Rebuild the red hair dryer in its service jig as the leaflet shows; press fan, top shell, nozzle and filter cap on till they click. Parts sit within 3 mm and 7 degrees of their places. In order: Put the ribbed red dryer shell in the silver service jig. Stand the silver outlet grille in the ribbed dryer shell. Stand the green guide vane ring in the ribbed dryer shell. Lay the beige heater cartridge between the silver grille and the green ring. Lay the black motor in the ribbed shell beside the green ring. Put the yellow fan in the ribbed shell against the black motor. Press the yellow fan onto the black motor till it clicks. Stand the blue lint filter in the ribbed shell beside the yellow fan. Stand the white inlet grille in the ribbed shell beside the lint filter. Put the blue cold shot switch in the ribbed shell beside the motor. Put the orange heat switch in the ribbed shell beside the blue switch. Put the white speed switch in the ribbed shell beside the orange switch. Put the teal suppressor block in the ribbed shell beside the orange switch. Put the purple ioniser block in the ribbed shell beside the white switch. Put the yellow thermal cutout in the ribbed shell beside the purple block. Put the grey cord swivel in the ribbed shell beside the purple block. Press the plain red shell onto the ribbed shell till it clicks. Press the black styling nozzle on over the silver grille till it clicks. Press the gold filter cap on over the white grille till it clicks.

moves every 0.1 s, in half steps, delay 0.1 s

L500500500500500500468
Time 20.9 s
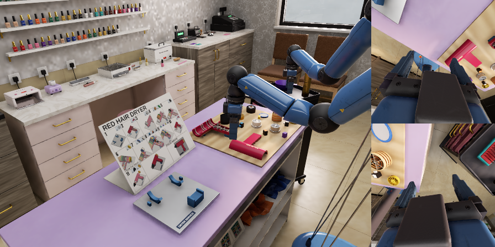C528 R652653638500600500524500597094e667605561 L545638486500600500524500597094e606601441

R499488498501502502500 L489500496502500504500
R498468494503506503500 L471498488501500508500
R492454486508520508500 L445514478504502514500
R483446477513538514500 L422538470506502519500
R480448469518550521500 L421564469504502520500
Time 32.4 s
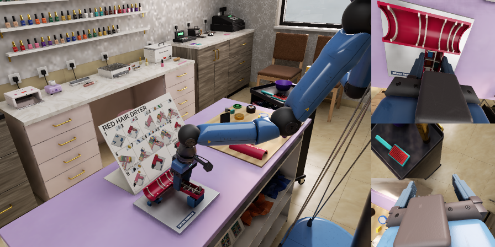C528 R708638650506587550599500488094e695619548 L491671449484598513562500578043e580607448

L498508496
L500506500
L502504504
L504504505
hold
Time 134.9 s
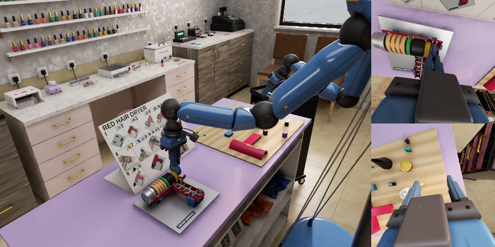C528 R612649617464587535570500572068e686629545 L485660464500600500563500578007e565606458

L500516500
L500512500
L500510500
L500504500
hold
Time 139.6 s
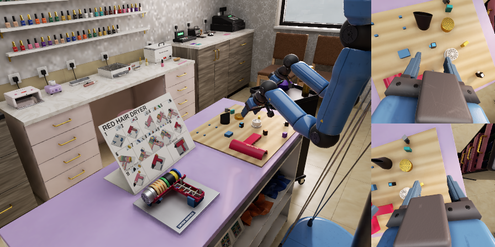C528 R612649617464587535570500572068e686629546 L579656569480578559594498535059e622629464

L557514562511510506500
L545516548509508505500
L526522530505504502500
L512526512503502501500
L503522503
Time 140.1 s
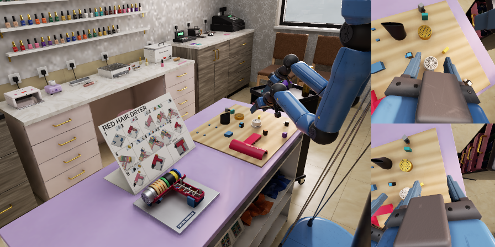C528 R612649617464587535570500572068e686629545 L592660584480571567596500528059e623629468

L500514500
L500508500
hold
hold
hold
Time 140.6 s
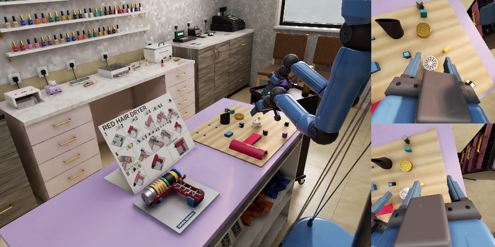C528 R612649617464587535570500572068e686629545 L593664585480571568596500528059e623629468

hold
L500512500
L497526499502500499500
L497538499
L499544498
L500540500
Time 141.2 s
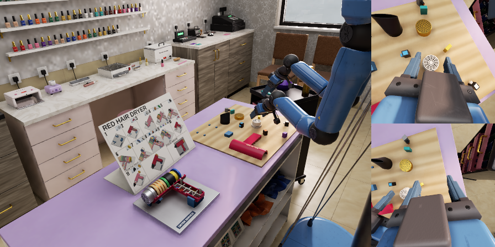C528 R612649617464587535570500572068e686629545 L592669585480571568596500528059e623629467

L500532500
L500522500
L500514500
L500506500
hold
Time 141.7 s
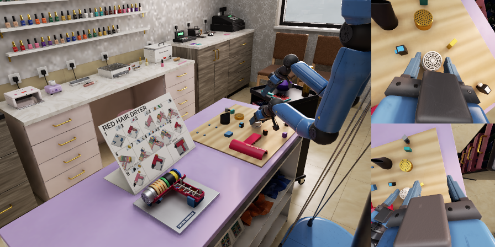C528 R612649617464587535570500572068e686629545 L592677585481571568596500528059e623629467

hold
L500500500500500500460
L500500500500500500460
L500500500500500500460
hold
L500500500500500500460
L500500500500500500490
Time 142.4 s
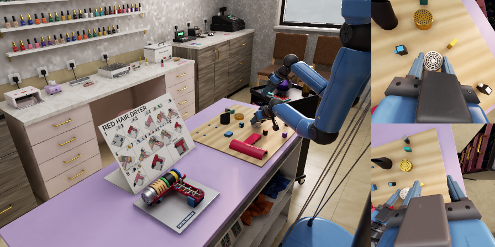C528 R612649617464587535570500572068e686629545 L592677585481571568596500528046e623629468

L500500500500500500490
L500500500500500500490
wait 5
L499478498
L495454493498502501500
L477438473488506503500
L453434446478510505500
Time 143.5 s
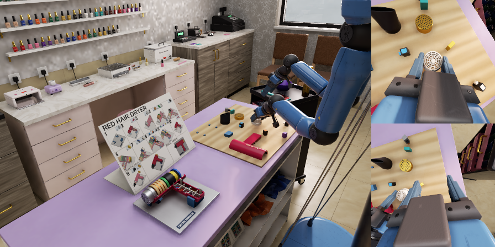C528 R612649617464587535570500572068e686629545 L591671583481572567596500527045e623629467

L433442424470514506500
L419456408462516508500
L412468401458518509500
L408474398456520510500
L407478394456520508500
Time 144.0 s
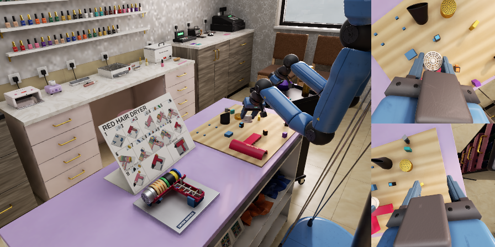C528 R612649617464587535570500572068e686629545 L571658560484588545599513510045e620629467

L407482394456518508500
L405484395456518510500
L404486393456518510500
L403486391456520508500
L403486391456520508500
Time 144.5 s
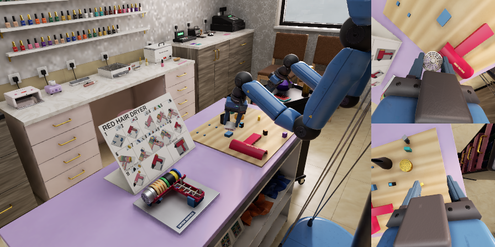C528 R612649617464587535570500572068e686629546 L546654532482598510597520485045e609626472

L404488393456518510500
L404490393455518511500
L403490391455520511500
L403490391456520510500
L404494393456520510500
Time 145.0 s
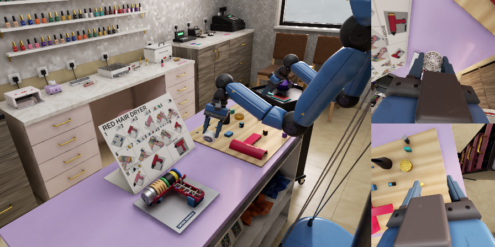C528 R612649617464587535570500572068e686629545 L520651503473593475590516460045e599623474

L404494398456520510500
L411498405460518508500
L420500415465516509500
L435506430471514508500
L448510446476512506500
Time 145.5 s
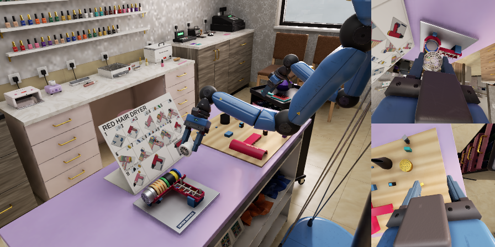C528 R612649617464587535570500572068e686629545 L496651477461577450581504442045e590620472

L465518465485508504500
L484524483493504503500
L495522493
L499514498
L498506501
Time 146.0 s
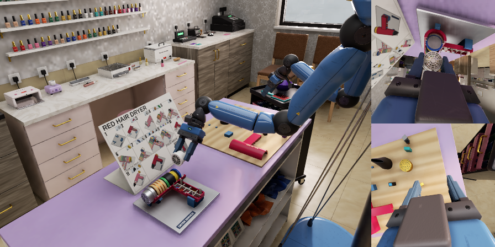C528 R612649617464587535570500572068e686629545 L490656471456571445578500438045e589620470

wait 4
L502500499
hold
hold
hold
L502508499498500501500
L502520499
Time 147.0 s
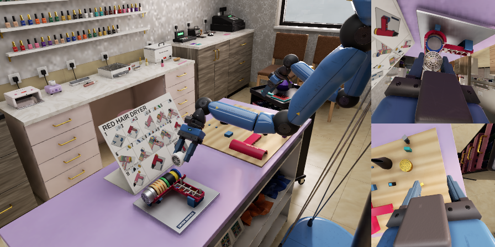C528 R612649617464587535570500572068e686629545 L490657471456571445578500438045e589620470

L502532499
L500538500
L500540500
L500538500
L500530500
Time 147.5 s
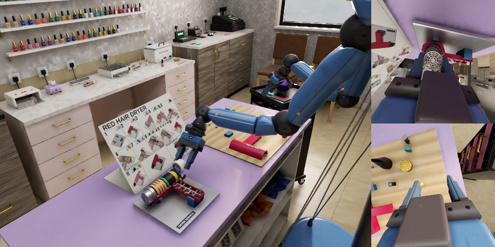C528 R612649617464587535570500572068e686629545 L490667470456571444578500438045e589620470

L502520499
L502514499
L502512499
L500510500
L500508500
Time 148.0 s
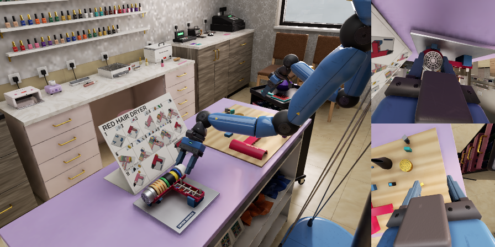C528 R612649617464587535570500572068e686629545 L491672470456571444578500438045e589620470

L500504500
L500502500
hold
hold
L500500500500500500510
L500500500500500500506
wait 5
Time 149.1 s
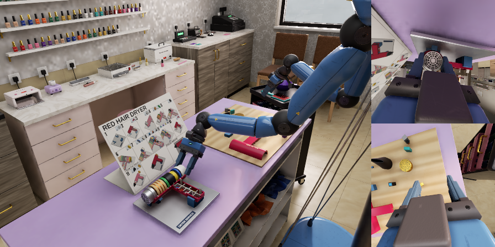C528 R612649617464587535570500572068e686629545 L490673470456570444578500438045e588620470

hold
hold
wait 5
L502476499
L502456499
L500454500
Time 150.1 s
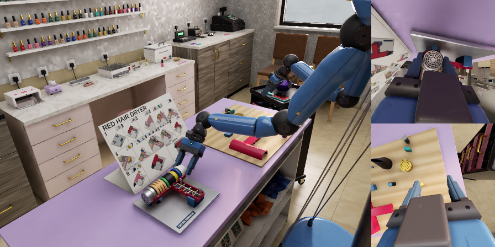C528 R612649617464587535570500572068e686629545 L490671470456570444578500438051e589620470

L500462500
L499478498
hold
hold
hold
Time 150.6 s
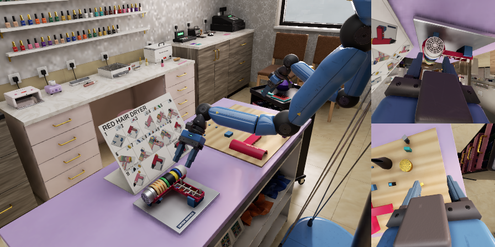C528 R612649617464587535570500572068e686629545 L490663470456570445578500438051e589620470

L507486512504496505481
L520474526508492509500
L540474552516482513500
L559482577523474512500
L573488593527468508500
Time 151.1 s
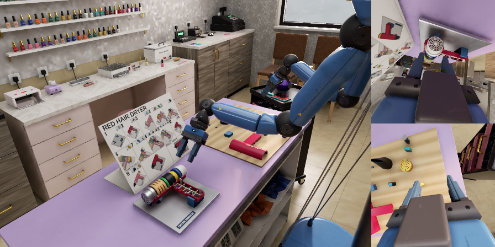C528 R612648617464587535570500572068e686629546 L495659476455572446582509444038e592621471

L578492601530466504500
L581496607533466501500
L582500609532464499500
L583500608534464498500
L583500608533464497500
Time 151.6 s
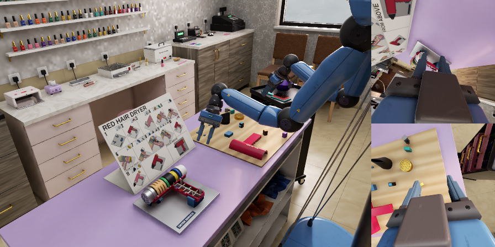C528 R612649617464587535570500572068e686629546 L516657504467583456594525477032e596621479

L582502609533466495500
L582504609533466495500
L582504610532464493500
L582504610532464493500
L582506610529464492500
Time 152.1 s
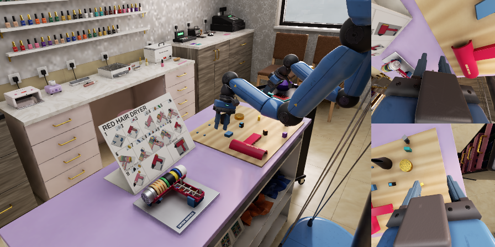C528 R612649617464587535570500572068e686629546 L538658534481595475596523516032e599618488

L582508610528464490500
L582508609527466491500
L580510605525466492500
L572512597521468493500
L563514586517470493500
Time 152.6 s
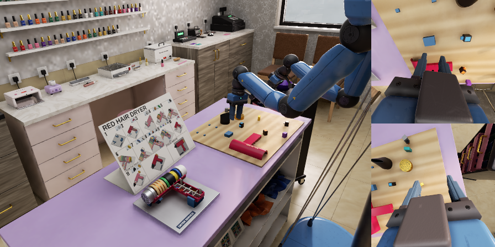C528 R612649617464587535570500572068e686629545 L560660563493600494586509551032e603615497

L552516569509476492500
L540520552504482494500
L525526533500488496500
L513528514498494496500
L503522503
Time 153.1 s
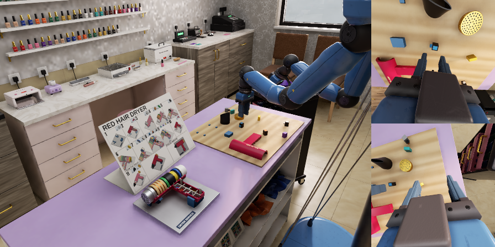C528 R612649617464587535570500572068e686629545 L573665580499600500574501567032e605610506

L500512500
L499506498
hold
hold
hold
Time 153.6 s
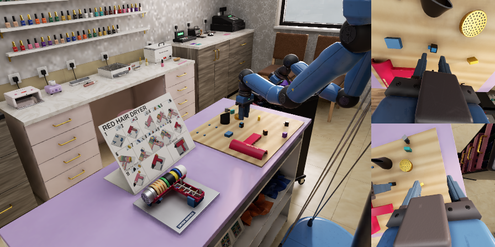C528 R612649617464587535570500572068e686629545 L573669580499600500574501568032e605609507

hold
L499514503
L499530503501500497500
L499538503
L498538501
L500528500
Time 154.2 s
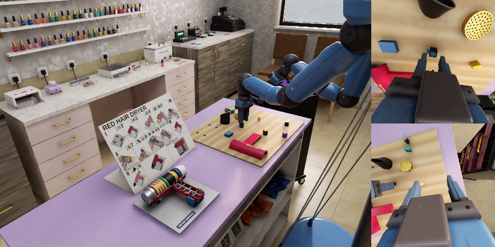C528 R612649617464587535570500572068e686629545 L573675581501600500574500568032e604608507

L500516500
L500506500
L500502500
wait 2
L500500500500500500468
hold
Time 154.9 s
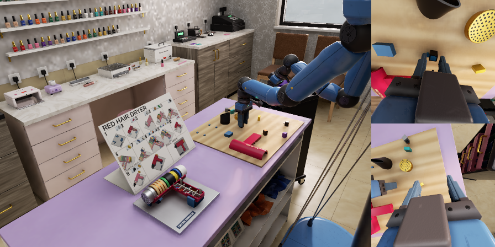C528 R612649617464587535570500572068e686629545 L573679581501600500574499568032e604608508

hold
hold
hold
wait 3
L500478500501500502500
L498456494503498501500
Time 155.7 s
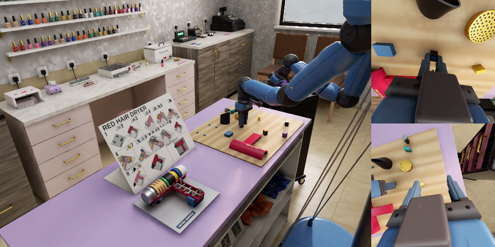C528 R612649617464587535570500572068e686629545 L573679581501600500574499568019e604608508

L480442469508498503500
L461438440511498506500
L446446414509498507500
L434460398507496506500
L429470391504496505500
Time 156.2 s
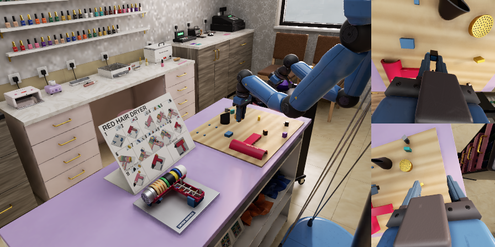C528 R612649617464587535570500572068e686629546 L566664570496600508573497569019e605617495

L429476391500496504500
L430480389498496505500
L430482389498496505500
L429484387498496505500
L429488385497496503500
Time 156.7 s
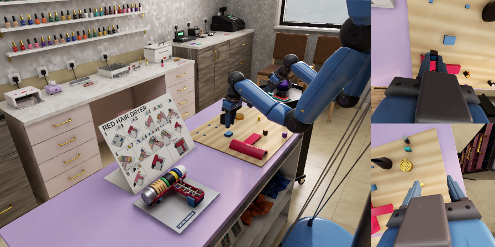C528 R612649617464587535570500572068e686629546 L547657540492599510570499571019e603623478

L429490385497496503500
L428490387495496504500
L429492387494496502500
L429494385494496502500
L429494385494496501500
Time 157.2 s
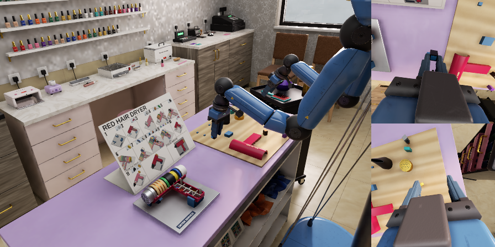C528 R612649617464587535570500572068e686629545 L527654509488599507567502574019e599624468

L429496385494496501500
L429498385496496500500
L430500384495496498500
L431500386495496498500
L433502390494496496500
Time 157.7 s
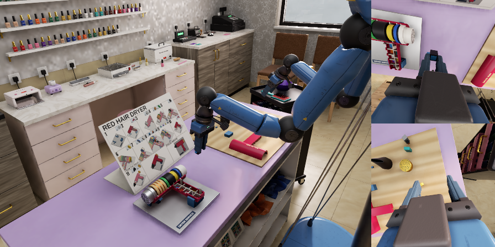C528 R612649617464587535570500572068e686629546 L508654478489599503565505576019e589621461

L439504398496496495500
L445506408498498494500
L454512424499498492500
L465516439498498490500
L479522461499498492500
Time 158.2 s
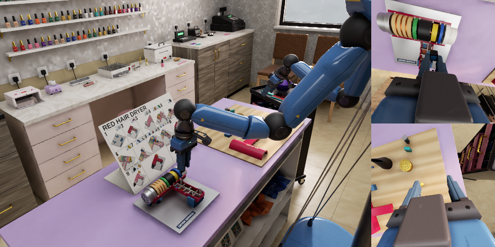C528 R612648617464587535570500572068e686629545 L492655452495600500563503578019e574613453

L490524482499500494500
L499520494
L501514497
L500508500
hold
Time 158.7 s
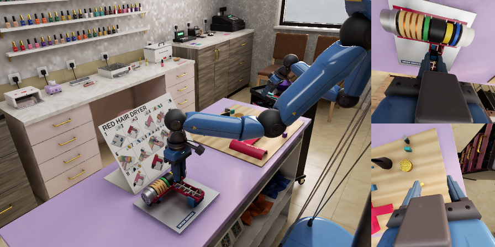C528 R612649617464587535570500572068e686629545 L490661447500600500563500578019e569609450

hold
hold
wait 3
L498504501
L497506503
L499504503
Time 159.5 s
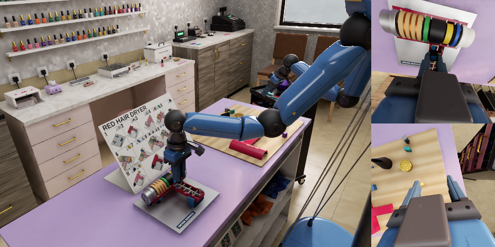C528 R612649617464587535570500572068e686629545 L489662447500600500563500578019e569609450

L502502499
L504508498
L502514499
L500516500
L500514500
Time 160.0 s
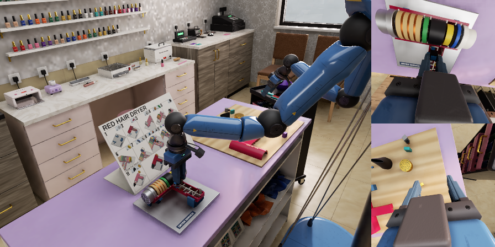C528 R612649617464587535570500572068e686629545 L489664447500600500563500578019e569609451

L500510500
L500506500
L499504498
L497504497
L495504498
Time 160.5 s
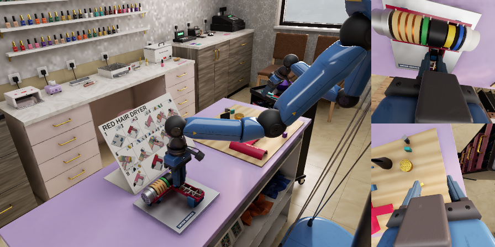C528 R612649617464587535570500572068e686629545 L489667447500600500563500578019e569609451

L494504501
L493506503
hold
L496506502
L498508501
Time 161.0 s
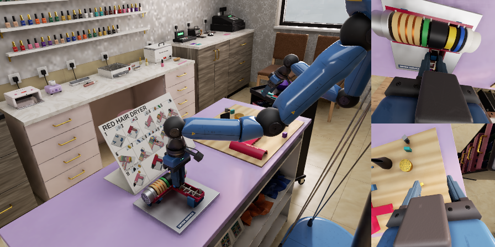C528 R612649617464587535570500572068e686629546 L489668447501600500563500578019e568608451

L500512500
L502512499
hold
hold
L502502499500500500510
